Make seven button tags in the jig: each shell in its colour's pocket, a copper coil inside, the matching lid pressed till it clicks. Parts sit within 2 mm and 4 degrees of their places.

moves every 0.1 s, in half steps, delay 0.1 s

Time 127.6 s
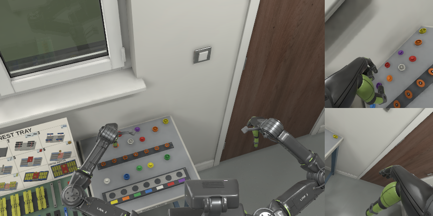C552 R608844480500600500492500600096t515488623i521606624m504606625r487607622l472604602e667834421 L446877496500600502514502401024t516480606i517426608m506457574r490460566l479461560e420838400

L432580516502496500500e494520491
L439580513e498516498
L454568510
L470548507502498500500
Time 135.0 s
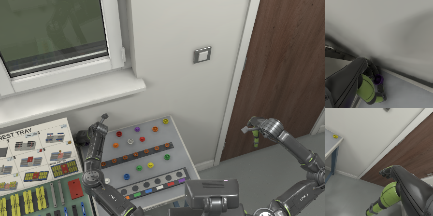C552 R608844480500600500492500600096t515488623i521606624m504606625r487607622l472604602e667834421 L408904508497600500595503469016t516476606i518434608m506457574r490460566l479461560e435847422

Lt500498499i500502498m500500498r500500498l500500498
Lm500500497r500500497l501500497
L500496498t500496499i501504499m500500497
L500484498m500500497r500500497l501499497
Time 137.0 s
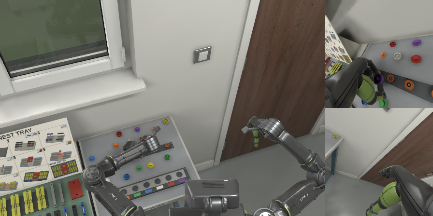C552 R608844480500600500492500600096t515488623i521606624m504606625r487607622l472604602e667834421 L474891482498600502591503458014t517474606i518434608m506457567r490459560l479459554e437839425

L607498456498506498500e571444547
L607498456498506498500e579440545
L605498458e592436541
L603500457500504500500e601442536
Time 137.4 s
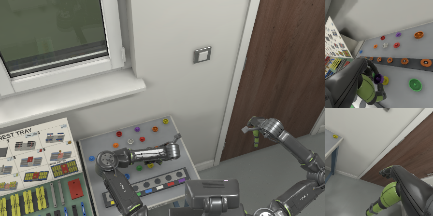C552 R608844480500600500492500600096t515488623i521606624m504606625r487607622l472604602e667834421 L498891473498600502589503454014t517474606i518434608m506457567r490459560l479459554e452827435

L603500457500506500500e609442527
L596512460498506500500e608456521
L586524464498504500500e594490519
L557530476500504498500t499499500i501505498m500499499r500499499
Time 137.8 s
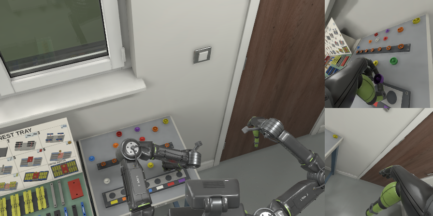C552 R608844480500600500492500600096t515488623i521606624m504606625r487607622l472604602e667834421 L520893464497600502587503451014t517474606i518434608m506457567r490459560l479459554e475815441

L526530488
L505518497
L498506498
hold
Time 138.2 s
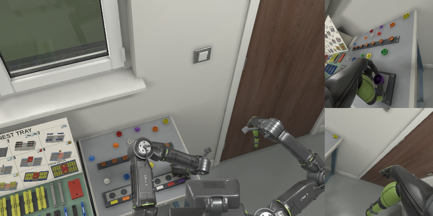C552 R608844480500600500492500600096t515488623i521606624m504606625r487607622l472604602e667834422 L528899461498600502586503449014t517474607i518434608m506456566r490458559l479459553e483819444

L500498498
hold
hold
L496498497
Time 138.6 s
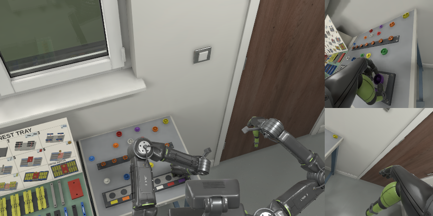C552 R608844480500600500492500600096t515488623i521606624m504606625r487607622l472604602e667834421 L529899461498600502586503449015t517474607i518434608m506456566r490458559l479459553e483819444

L494498497
L496498499
hold
hold
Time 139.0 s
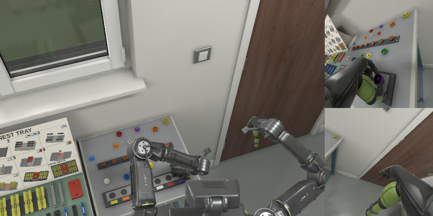C552 R608844480500600500492500600096t515488623i521606624m504606625r487607622l472604602e667834421 L528899461498600502586503449015t517474607i518434608m506456566r490458559l479459553e483819444

hold
L495504495
L491508492
L493508495
L495506495
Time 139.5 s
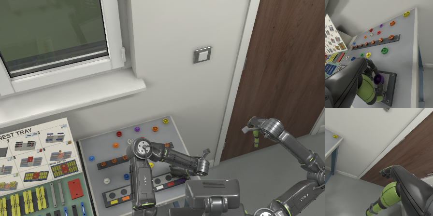C552 R608844480500600500492500600096t515488623i521606624m504606625r487607622l472604602e667834421 L527900460498600502586503449015t517474607i518434608m506456566r490458559l479459553e483819444

hold
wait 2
Li500502499
L498500498500502500500t499500500i500501500
Lt500502500i500498500
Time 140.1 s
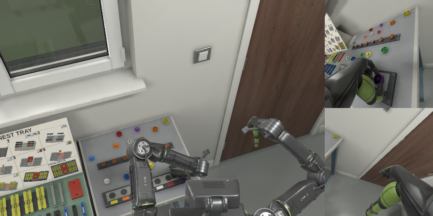C552 R608844480500600500492500600096t515488623i521606624m504606625r487607622l472604602e667834421 L527901460498600502586503449015t517474607i518434608m506456566r490458559l479459553e482820444

L498496500t500505501i500496500
L496484499t499509500i499490499m500500502r500501502l500500501
L493472503500498500500t499508500m500501505r500500503l500500503
L477462516t500503499i499495499m500500506r499500504
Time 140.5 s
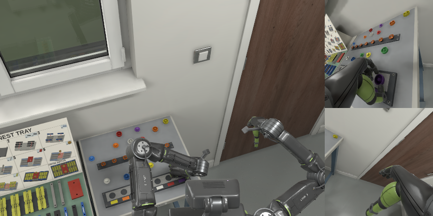C552 R608844480500600500492500600096t515488623i521606624m504606625r487607622l472604602e667834421 L527899460498600502586503449025t516481607i518427608m506456567r490459560l479459554e481818443

L455460535500498500500i499499500m500500505
L432472549500496500500m500500503r500500502l500500502
L420486559500494500500t500499500m500500502r500500502e438492481
L415494564500494500500e443496480
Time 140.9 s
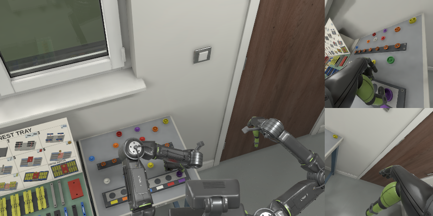C552 R608844480500600500492500600096t515488623i521606624m504606625r487607622l472604602e667834421 L518893467498600501587503450027t516482606i517424607m506456573r490458563l478459557e473815440

L415496564500494500500m500500501l500501501e449502481
L416498562500494500500r500501501e454508484
L416498562502496500500e458508484
L416500562502496500500r500501501l501501501e464510485
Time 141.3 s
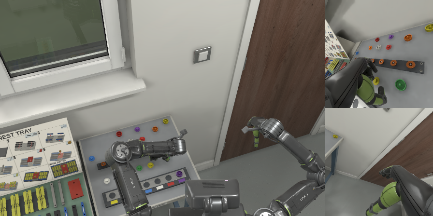C552 R608844480500600500492500600096t515488623i521606624m504606625r487607622l472604602e667834421 L498892483498600500589502455027t516482606i516424608m506456574r490459565l478460558e459816435

L415500564502494500500e472512489
L415498564502494500500
L416498562502494500500
L416498562
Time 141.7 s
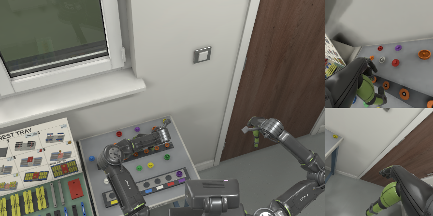C552 R608844480500600500492500600096t515488623i521606624m504606625r487607622l472604602e667834421 L482892496498600501591502458027t516482606i516424608m506456574r490460566l479461559e454818434

L418498563500496500500
L417500565500494500500
L418504563502494500500e514524515
L425514558502496500500
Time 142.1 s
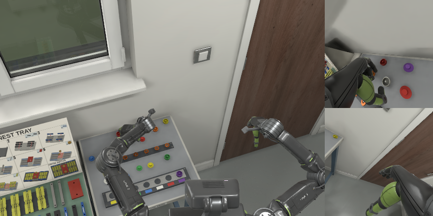C552 R608844480500600500492500600096t515488623i521606624m504606625r487607622l472604602e667834421 L461893512498600500592502462027t516482606i516424608m506456574r490460566l479461559e453824435

L436524550502496500500
L462530532502496500500
L485528514
L498516502
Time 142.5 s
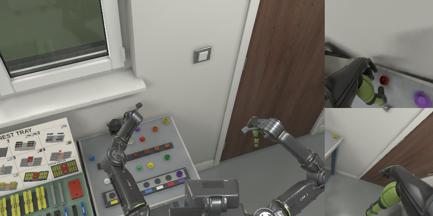C552 R608844480500600500492500600096t515488623i521606624m504606625r487607622l472604602e667834421 L450897521498600500593502464027t516482606i516424608m506456574r490460566l479461559e457831438

hold
hold
hold
hold
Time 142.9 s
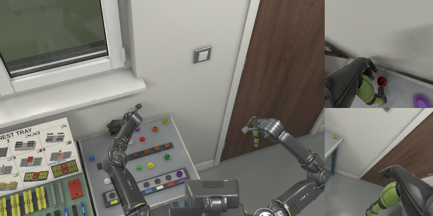C552 R608844480500600500492500600096t515488623i521606624m504606625r487607622l472604602e667834421 L449899521498600501593502465027t516482606i516424608m506456574r490460566l479461559e457832438

hold
hold
L502498498
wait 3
L500512498t501495500i501505500
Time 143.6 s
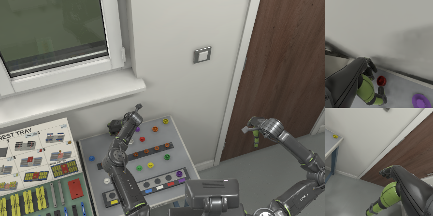C552 R608844480500600500492500600096t515488623i521606624m504606625r487607622l472604602e667834421 L450899521498600501593502465027t516482606i516424608m506456574r490460566l479461559e457832438

L500522498
L500518498i500505500
L498506498i500505500
Li500505500
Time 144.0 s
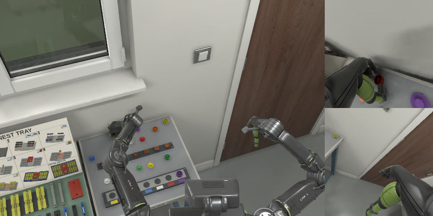C552 R608844480500600500492500600096t515488623i521606624m504606625r487607622l472604602e667834421 L450903521498600501593502465020t517477606i517429608m506456574r490460566l479461559e457834439

Lt499504500i500505500
L500498498i500505500
Li501505500
Li501505500
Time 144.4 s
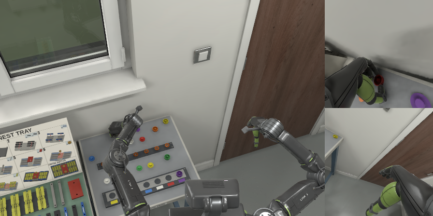C552 R608844480500600500492500600096t515488623i521606624m504606625r487607622l472604602e667834421 L450903521498600501593502465019t516480607i517435608m506456574r490460566l479461559e457834439

L498496498i501505500
L498482498i500501500
L503468494t500497499i500501499m500500499r500500499
L518454479500502500500t500496499i500502498m500500497r500500497l500500498e488460488
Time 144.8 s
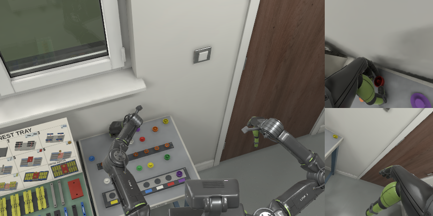C552 R608844480500600500492500600096t515488623i521606624m504606625r487607622l472604602e667834421 L450901521498600501593502465019t516481607i518439608m506456574r490460566l479461559e457833438

L538450460500504500500
L556460439500506500500t501497500i501504499m500500497r500500497l501500497
L570478425500506500500m500500497r500500497
L577490420500504500500t500498499m500500497l501499498
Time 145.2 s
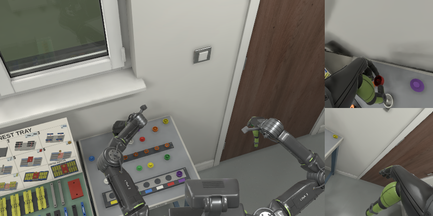C552 R608844480500600500492500600096t515488623i521606624m504606625r487607622l472604602e667834421 L457893514498600501592503462016t517478606i518438608m506456571r490460563l479461557e452824434

L577498418498504500500m500500497r500499498l500499498e492474486
L577500418498506500500e499476492
L579498419498506500500e505482497
L579498419498506500500i500505497m500500499r500499498l500499499e512486502
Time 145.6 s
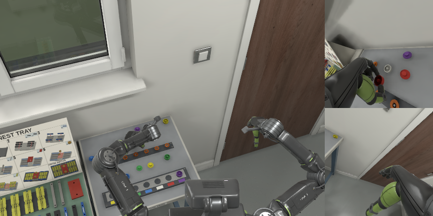C552 R608844480500600500492500600096t515488623i521606624m504606625r487607622l472604602e667834421 L476892494497600502591503458016t517478606i518437609m506456567r490459560l479460554e450817431

L579498419498506498500e519488507
L579500419498506498500e525486510
L577500418498506500500
L577500418
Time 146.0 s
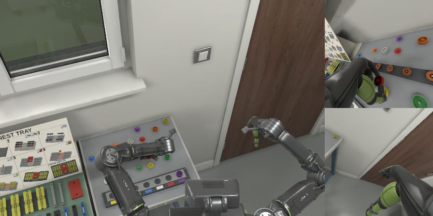C552 R608844480500600500492500600096t515488623i521606624m504606625r487607622l472604602e667834421 L491892479498600502589503454016t517478607i518438608m506456567r490458559l478459554e453815432

L577502420500504500500
L574510424500506500500
L567520431498506500500e560506527
L543528453
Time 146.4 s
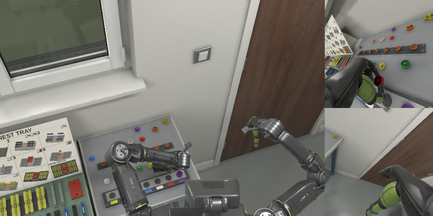C552 R608844480500600500492500600096t515488623i521606624m504606625r487607622l472604602e667834421 L510894460497600502587504450016t517478607i518438608m506456567r490458559l478459554e467815438

L520528477498502498500
L505518493
hold
hold
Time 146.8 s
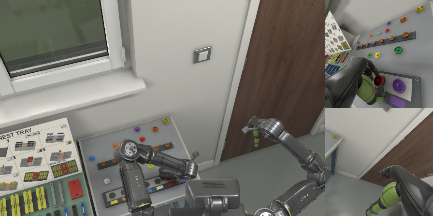C552 R608844480500600500492500600096t515488623i521606624m504606625r487607622l472604602e667834421 L514899456498600501586503449016t517478607i518438608m506456567r490458559l478459554e470817440

hold
hold
Lt498499500
L496498499
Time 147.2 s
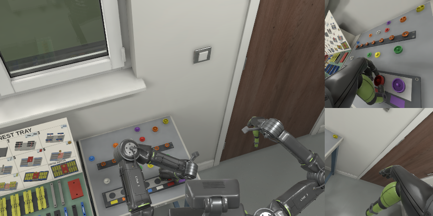C552 R608844480500600500492500600096t515488623i521606624m504606625r487607622l472604602e667834421 L514899456498600501586502449016t517478607i518438608m506456567r490458559l478459554e470817440

hold
hold
hold
L496502499
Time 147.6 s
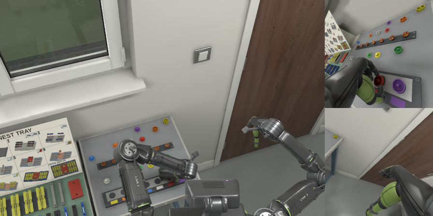C552 R608844480500600500492500600096t515488623i521606624m504606625r487607622l472604602e667834421 L514899456498600501586502449016t515478607i518438608m506456567r490458559l478459554e470817440

L494508501
L494510501
L496506501
hold
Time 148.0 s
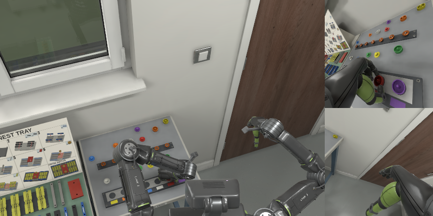C552 R608844480500600500492500600096t515488623i521606624m504606625r487607622l472604602e667834421 L513901456498600501586502449016t515478607i518438608m506456567r490458559l478459554e469818440

hold
hold
Lt500499499i500502499
L498500498500502500500t501500500i500501500
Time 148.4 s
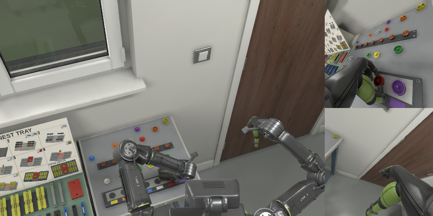C552 R608844480500600500492500600096t515488623i521606624m504606625r487607622l472604602e667834421 L513901456498600501586502449016t515478607i518438608m506456567r490458559l478459554e469818440

Lt500502500i500498500
L498496498t499505500i500496500
L496484499t498509502i498486499m500500502r500500502l500501501
L491470505500502500500t499507502m500500505r500500503l500502503
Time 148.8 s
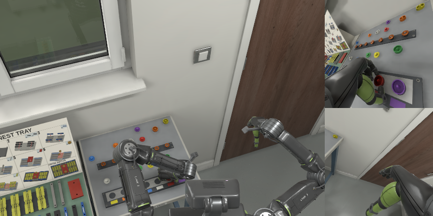C552 R608844480500600500492500600096t515488623i521606624m504606625r487607622l472604602e667834421 L513900456498600501586502449021t515482607i518435608m506456567r490458559l478459554e469818440

L473464526500506500500t501500499i499492499m500500506r500500504
L452466550500510500500t502495498m500500505l501501503
L435478568500514500500r500500502l501501502e439486467
L426490576502514500500r500500502l501500502e439494467
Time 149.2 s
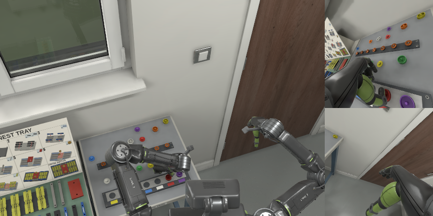C552 R608844480500600500492500600096t515488623i521606624m504606625r487607622l472604602e667834421 L504893466498600501582502443027t516482607i516424607m506456573r490458563l479461557e459814434

L424494582502514500500m500500501e444504470
L424496582500514500500r500500502l500500501e450510473
L423498582502516500500r500501501l500500501e458512476
L423500582502516500500e463514479
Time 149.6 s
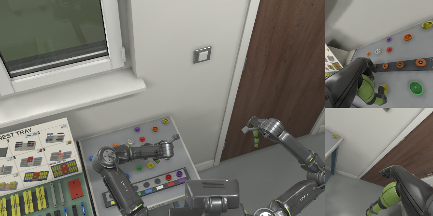C552 R608844480500600500492500600096t515488623i521606624m504606625r487607622l472604602e667834421 L488893485498600501575503434026t516481607i516424607m506456574r490459565l479461559e448815428

L423500582502514498500r500501501e472516485
L423502582502514498500e479520490
L427510578502514500500
L437520570502514500500e487542504
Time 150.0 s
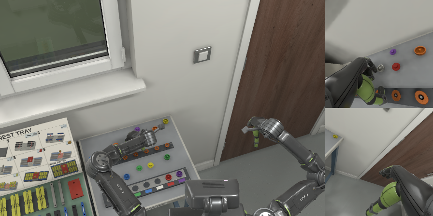C552 R608844480500600500492500600096t515488623i521606624m504606625r487607622l472604602e667834421 L473893500498600501568502427026t516481607i516424607m506456574r490460566l479461559e444818426

L457528545502510500500e491544506
L480530521502506500500
L495516505
L500504500
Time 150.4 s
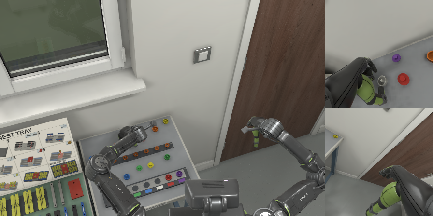C552 R608844480500600500492500600096t515488623i521606624m504606625r487607622l472604602e667834421 L465899509498600502563503423026t516481607i516424607m506456574r490460566l479461559e442826427

hold
hold
L500498498
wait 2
L502496498
hold
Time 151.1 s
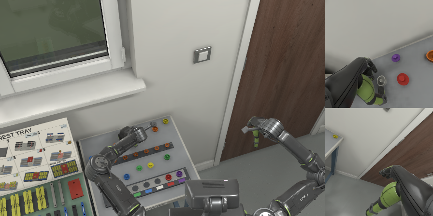C552 R608844480500600500492500600096t515488623i521606624m504606625r487607622l472604602e667834421 L465899509498600502563503423026t516481607i516424607m506456574r490460566l479461559e442826427

L500498498
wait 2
L500512498t500495500i500504501
L500522498
L498518498i500505500
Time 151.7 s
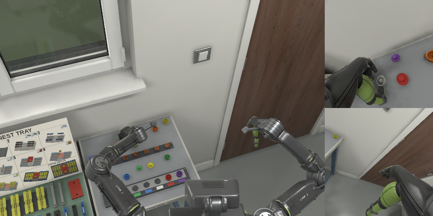C552 R608844480500600500492500600096t515488623i521606624m504606625r487607622l472604602e667834421 L466901509498600502563503423023t516479607i516426608m506456574r490460566l479461559e442828428

L498508498i501505500
Li501505500
Lt500504500i501505500
Lt500505500i501505500
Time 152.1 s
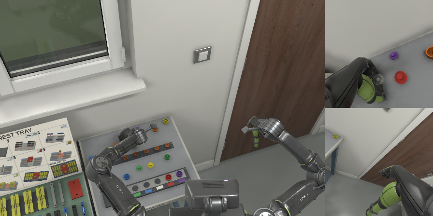C552 R608844480500600500492500600096t515488623i521606624m504606625r487607622l472604602e667834421 L465903509498600502563503423017t516476607i517431608m506456574r490460566l479461559e442828428

Li500505500
Li500505500
L500496498i500505500
L500482498i501505500
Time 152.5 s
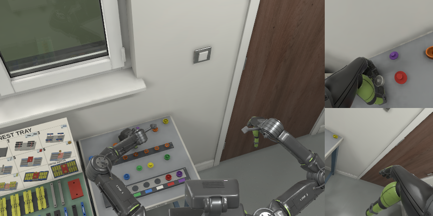C552 R608844480500600500492500600096t515488623i521606624m504606625r487607622l472604602e667834421 L466903509498600502563503423019t516481607i518437608m506456574r490460566l479461559e442828428

L503468494500498500500t500499500i500501500
L512456476500494500500t500496499i500502498m500500498r500500498l500500499
L527454452500490500500m500500497r500500497l500500497
L543464428500486500500t501496499i501504498m500500497l501500497e496468487
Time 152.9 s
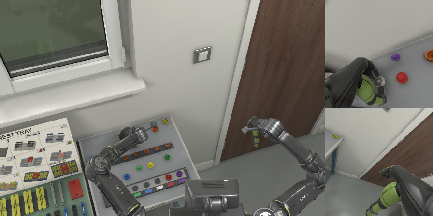C552 R608844480500600500492500600096t515488623i521606624m504606625r487607622l472604602e667834421 L468896506498600502566503425017t516480607i518439608m506456573r490460565l479461559e440824425

L554480412500486500500t500497499m500500497r500500497e499474492
L558492405498486500500m500500497r500500497l501499498e503480496
L558498403498484500500m500500497e509486504
L558500401498484500500e517488509
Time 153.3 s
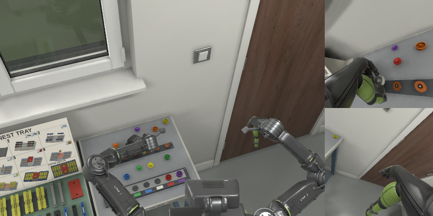C552 R608844480500600500492500600096t515488623i521606624m504606625r487607622l472604602e667834421 L478892490498600503572503431016t517478607i518438608m507456570r490460562l479461556e440820424

L558500401498484500500m500500498r499499498l500499499e524492516
L558500401498484500500e529492521
L558502403498486500500e538492527
L555510408498486500500
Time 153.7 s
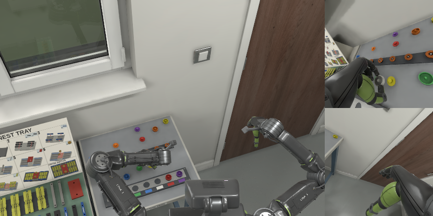C552 R608844480500600500492500600096t515488623i521606624m504606625r487607622l472604602e667834421 L490893469498600502580503440016t517478607i518438608m507456567r490459560l479460554e445818427

L549518417498486500500
L533524443498490502500
L515526470498494500500
L506516489
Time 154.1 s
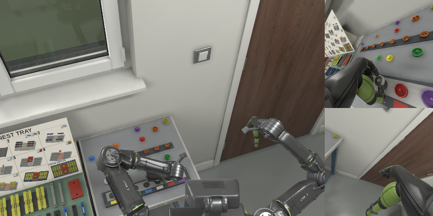C552 R608844480500600500492500600096t515488623i521606624m504606625r487607622l472604602e667834421 L501897452497600502585503448016t517478607i518438608m507456567r490459560l479459554e455820435

hold
L498500498500500500500
hold
hold
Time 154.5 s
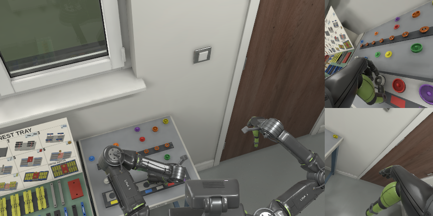C552 R608844480500600500492500600096t515488623i521606624m504606625r487607622l472604602e667834421 L501898451498600501586502449016t517478607i518438608m507456567r490459560l479459554e455821435

L496504499
L492508499
L494508499
L496506499
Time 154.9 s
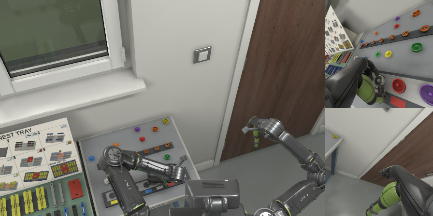C552 R608844480500600500492500600096t515488623i521606624m504606625r487607622l472604602e667834421 L500900451498600501586503449016t517478607i518438608m507456567r490459560l479459554e454822435

hold
L498500498
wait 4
L496500497
hold
